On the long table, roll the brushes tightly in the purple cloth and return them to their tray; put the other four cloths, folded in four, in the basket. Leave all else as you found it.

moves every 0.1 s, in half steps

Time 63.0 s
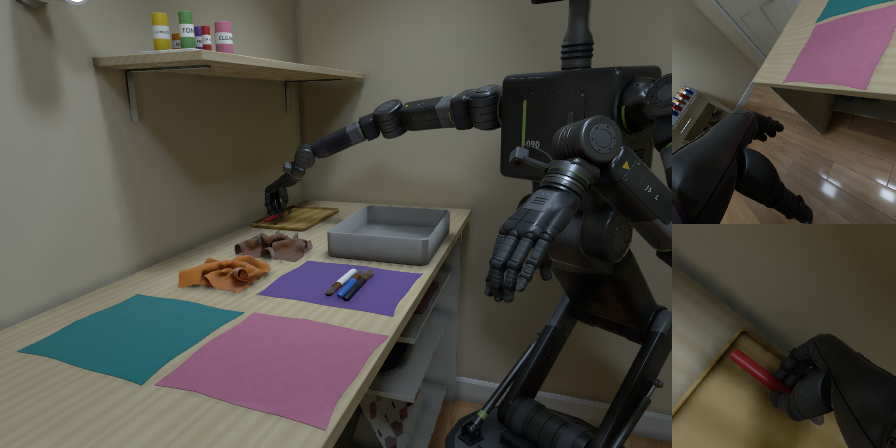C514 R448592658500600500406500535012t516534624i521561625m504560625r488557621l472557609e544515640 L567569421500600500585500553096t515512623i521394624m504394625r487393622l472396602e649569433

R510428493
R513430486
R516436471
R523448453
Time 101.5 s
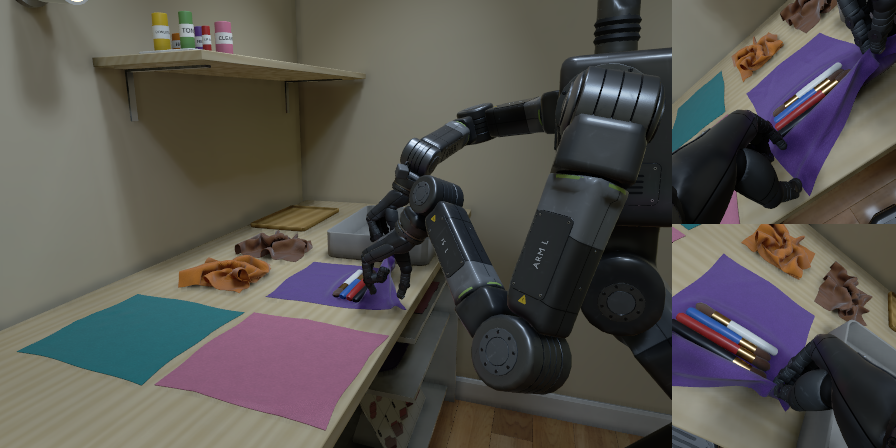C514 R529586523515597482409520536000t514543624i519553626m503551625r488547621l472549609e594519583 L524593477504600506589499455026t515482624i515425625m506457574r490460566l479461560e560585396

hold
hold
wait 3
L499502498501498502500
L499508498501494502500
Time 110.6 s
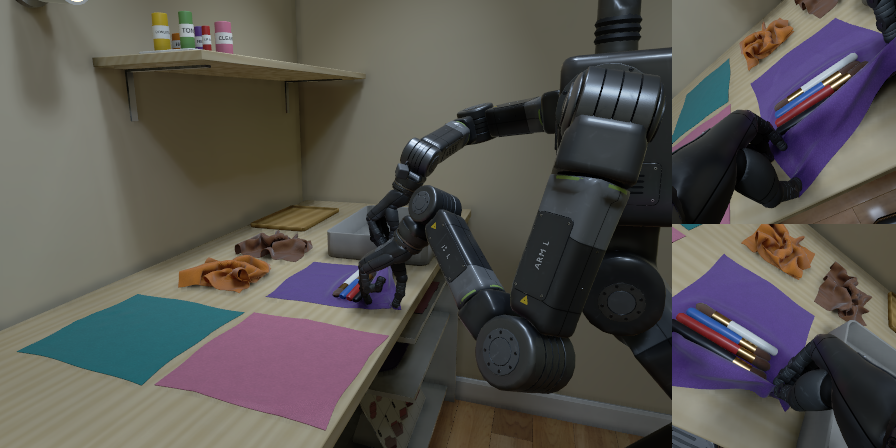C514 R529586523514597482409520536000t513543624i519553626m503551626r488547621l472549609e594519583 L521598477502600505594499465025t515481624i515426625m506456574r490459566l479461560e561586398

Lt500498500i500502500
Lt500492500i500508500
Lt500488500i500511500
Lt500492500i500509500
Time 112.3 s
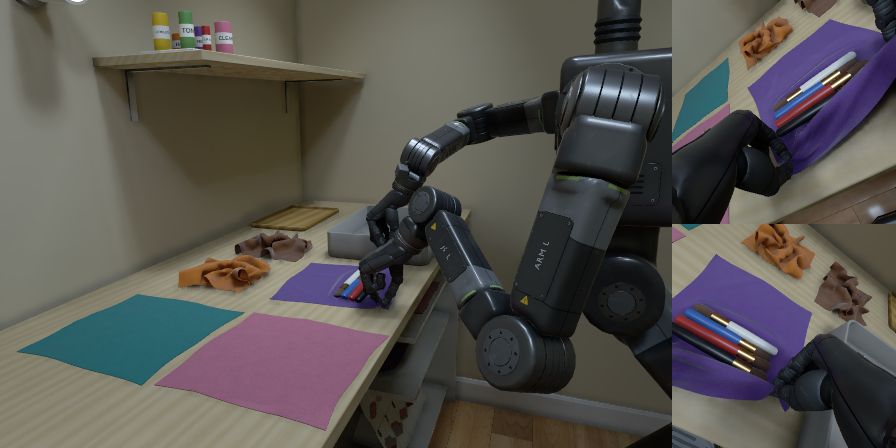C514 R529586523515597482409520536000t513543624i519553626m503551626r488547621l472549609e594519583 L521599477503600504594499465000t512459622i517447623m506455563r490458557l478459551e561586398

Lt506479491i504521490r499499499
Lr499499499
Lt506478491
Lt506478490i504521489r500499499
Lt506477490i504522489
L499498498
L499492498
L499486498
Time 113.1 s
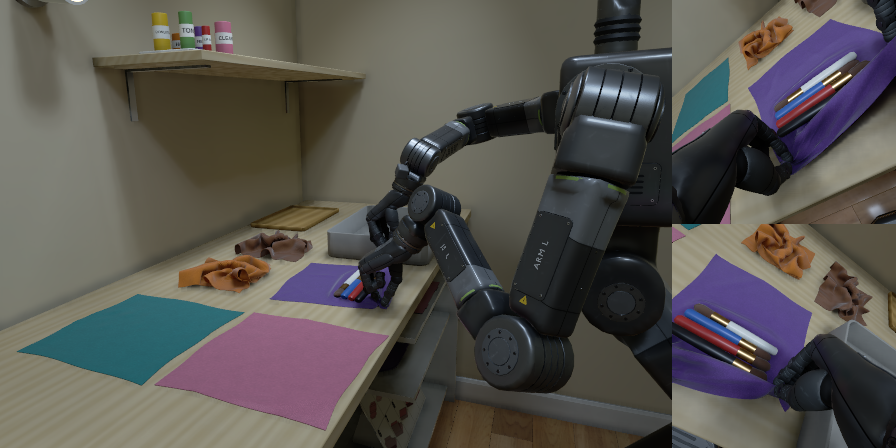C514 R529586523515597482409520536000t513543624i519553626m503551626r488547621l472549609e594519583 L521598477503600504594498465000t511459622i518448624m506455563r490457556l478458551e561586398

L500482500t507477490
L500480500
L500480500i503522489
L499482498
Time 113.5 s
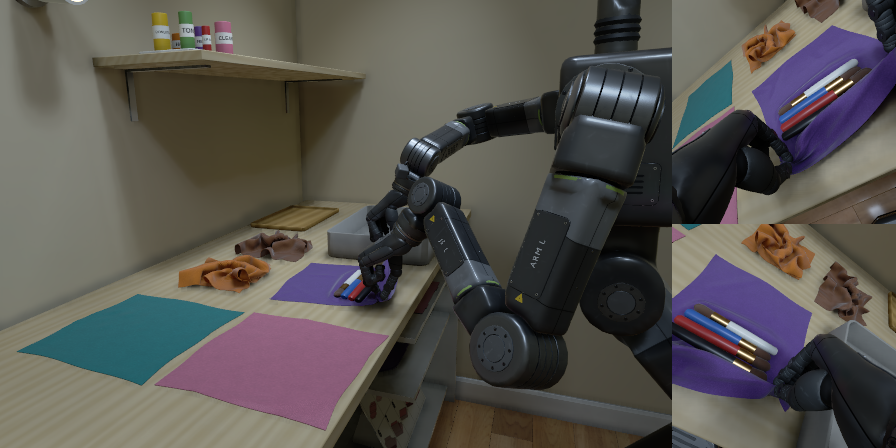C514 R529586523515597482409520536000t513543624i519553626m503551626r488547621l472549609e594519583 L521594477503600504594499465000t511459623i518448624m506455563r490457556l478458551e560585400

L499486498
L501490497t507476489
L502496499
hold
hold
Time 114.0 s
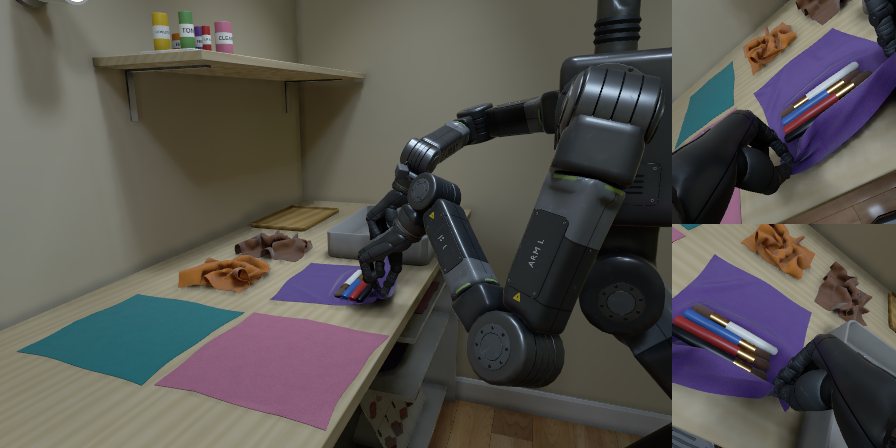C514 R529586523515597482409520536000t513543624i519553626m503551626r488547621l472549609e594519583 L521593477503600504594499465000t511459623i518449624m506455563r490457556l478458551e559585401

hold
R496498502499500498500 L494494501501500497500
R492498501 L487490501499502494500
R488498503498500496500 L482490503501504493500
R488498503 L480490504501504493500
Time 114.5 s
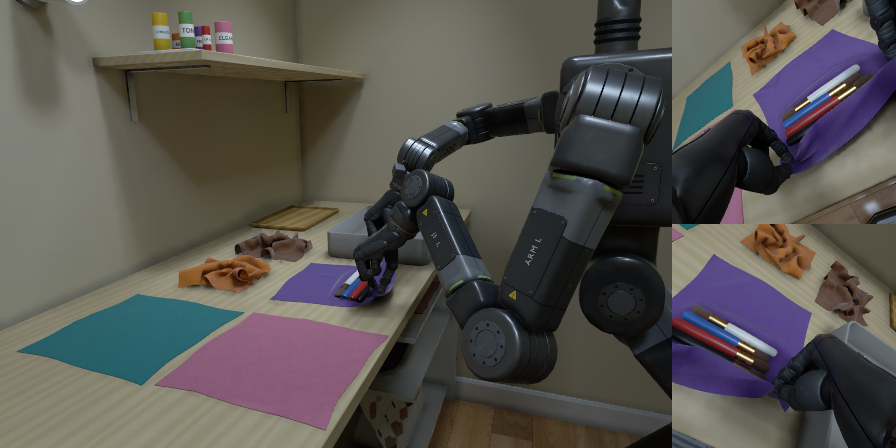C514 R527586523516597482409522536000t513543624i519553626m503551626r488547621l472549609e593519583 L519592477506600504593496464000t511459623i518449624m506455563r490457556l478458551e557585402

R486498504498498496500 L479490502500504491500
R486500504 L477488503499504492500
R485500506498500496500 L476490504498504490500
R485502506498500496500e489492496 L475490507500504489500
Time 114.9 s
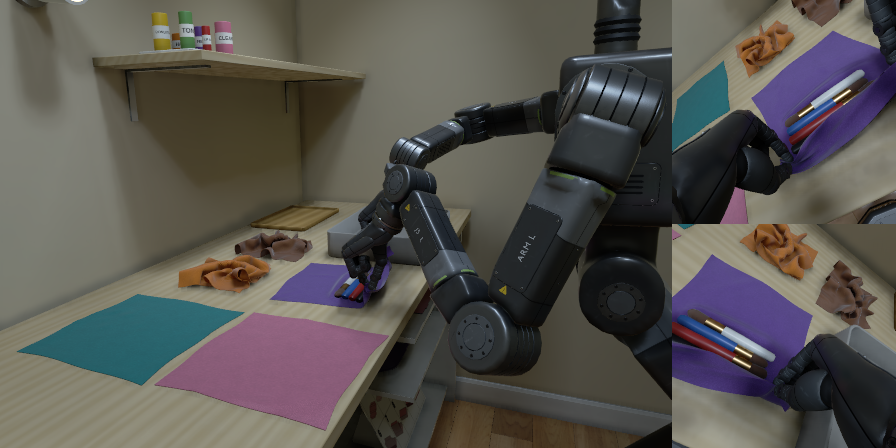C514 R524587525519596481410525535000t513543624i519553626m503551626r488547621l472549609e592518582 L515590478513599503592490461000t511459623i518449624m506455563r490457556l478458551e553583405

R483502507498500496500 L473492507500502489500
R485502505498500496500 L473492507498502490500e470486517
R485500505498500496500 L471492508498502490500
R485500506498500496500 L474496509497502488500
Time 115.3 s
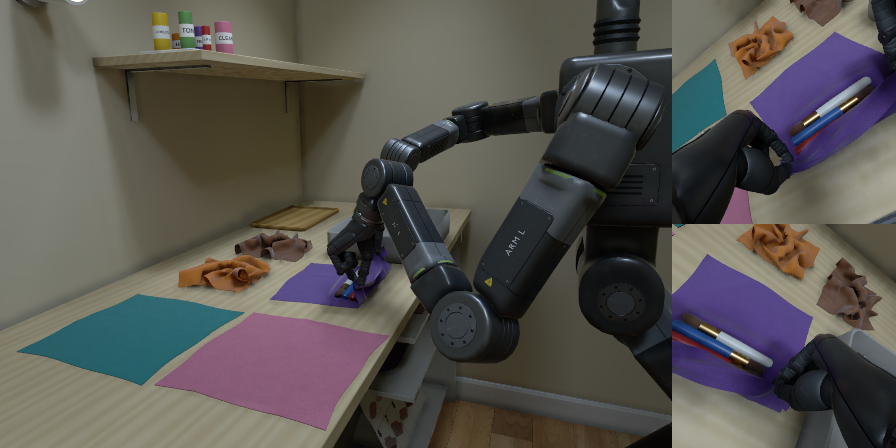C514 R521587526521596480410527535000t513543624i519553626m503551626r488547621l472549609e590517581 L510589480519598502590483460000t511459623i518449624m506455563r490457556l478458551e547580409

R485502506498500496500 L474500509495502489500e471482519
R485502506498500496500 L474498509496502491500e466478512
R485502506498498496500 L475498509496502491500e466478508
R486502504498498496500 L477500508496500491500e469478509
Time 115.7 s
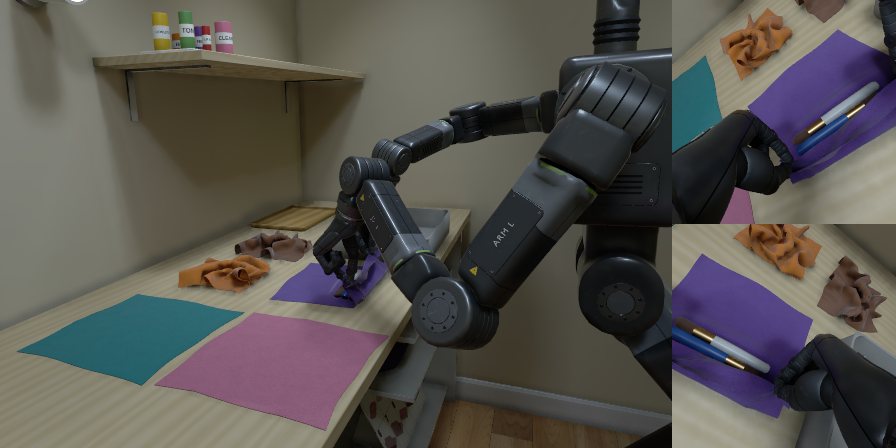C514 R518588528524595478411531534000t513543624i519553626m503551626r488547621l472549609e588518580 L504589482528596499588474459000t510459623i518449624m506455563r490457556l478458551e541576412

R489500505498500496500 L479500507497500493500
R489500505 L482498508497500493500
R491500504499500498500 L483498507499502492500e481484512
R492502501 L485498506498502494500e478482505
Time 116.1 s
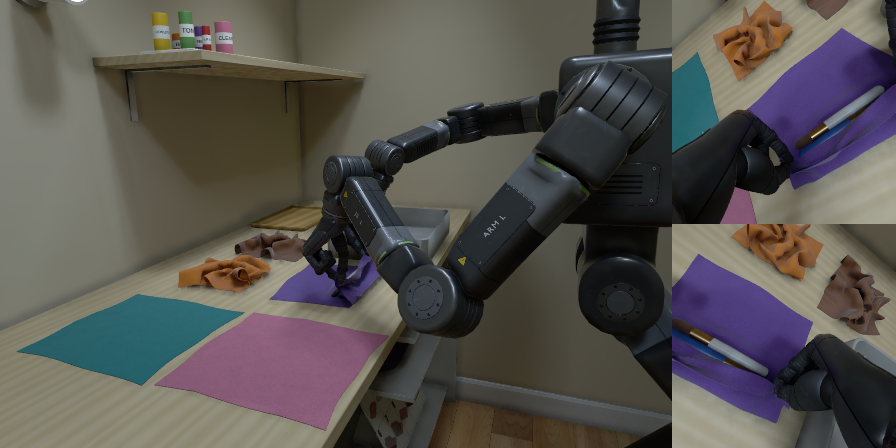C514 R516588529526594478412533534000t513543624i519553626m503551626r488547621l472549609e586518579 L500589484533594496586468460000t510459622i518449624m506455563r490457556l478458551e537573414

R496500500499500498500 L490498502498500496500
hold
hold
hold
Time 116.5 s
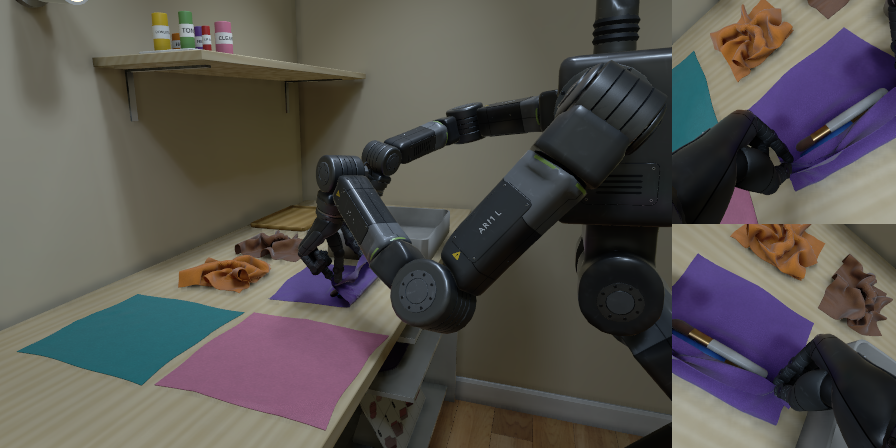C514 R515589529527593477412534534000t513543624i519553626m503551626r488547621l472549609e586518578 L498589484535593495585466460000t510459622i518449624m506455563r490457556l478458551e535572415

hold
R496498502 L496498500
R493498503 L490498502
R489498505 L485498505
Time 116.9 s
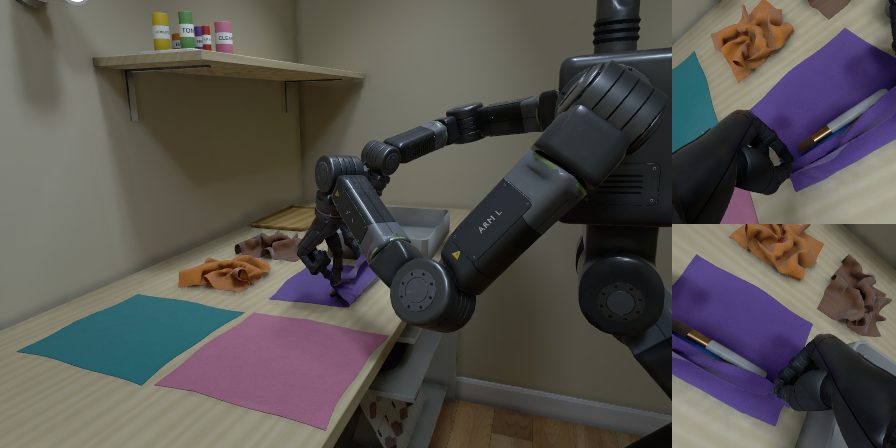C514 R514589529527594477412534534000t513543624i519553626m503551626r488547621l472549609e585518578 L498589485535593495585466460000t510459622i518449624m506455563r490457556l478458551e534571415

R489500505 L485498505
R487500506 L483498505e486488504
R487498506 L483498505e482484499
R487498506 L483498505e481484497
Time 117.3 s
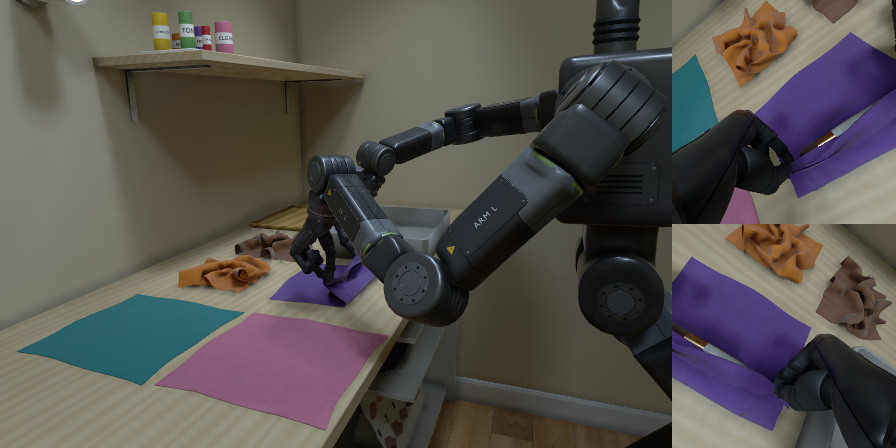C514 R511589531527593477412534534000t513543624i519553626m503551626r488547621l472549609e584518577 L494589486535593495585466460000t510459622i518449624m506455563r490457556l478458551e532569416

R487498506 L483498505e481484497
R489498505 L485498505
R491498504 L487498501
R496498502
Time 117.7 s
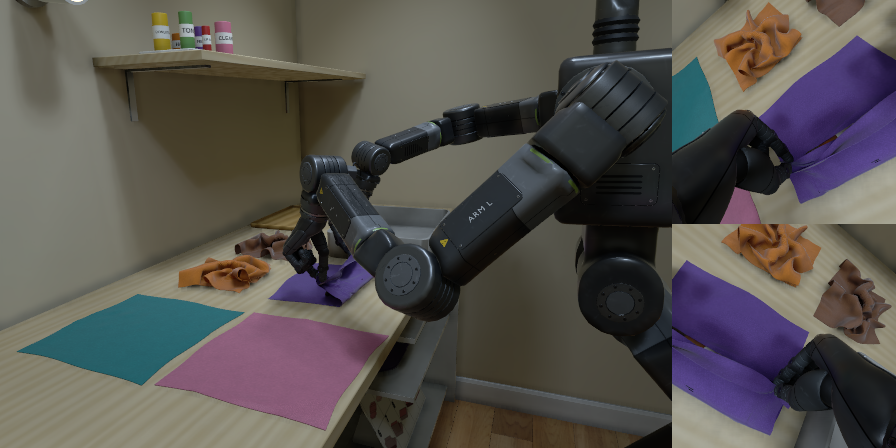C514 R509589532527593477412534533000t513543624i519553626m503551626r488547621l472549609e583519576 L491589487535593495585466460000t510459622i518449624m506455563r490457556l478458551e529566416

L498496501
hold
hold
hold
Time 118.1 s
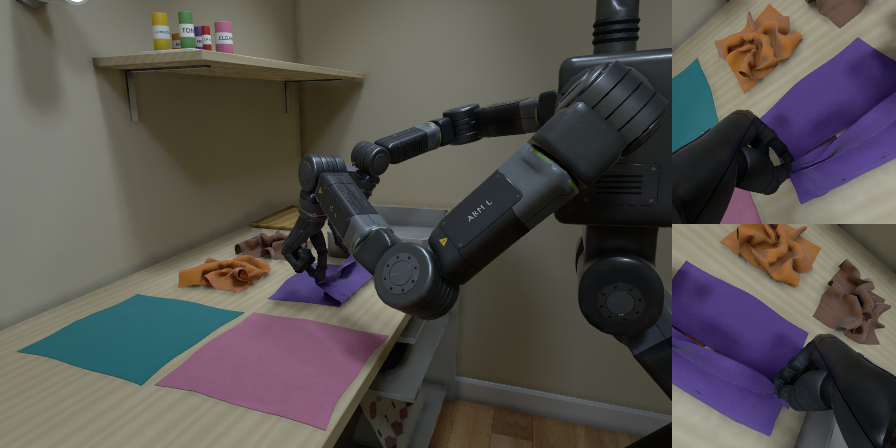C514 R508589532527593477412534534000t513543624i519553626m503551626r488547621l472549609e583519576 L490589488535593496585466460000t510459622i518449624m506455563r490457556l478458551e529566416

R500502500502500504500 L499502498502500504500
R496506502502500506500 L497506499503500507500
R496510502504500509500 L496510500504500509500
R494510502505502511500 L492510501504498509500
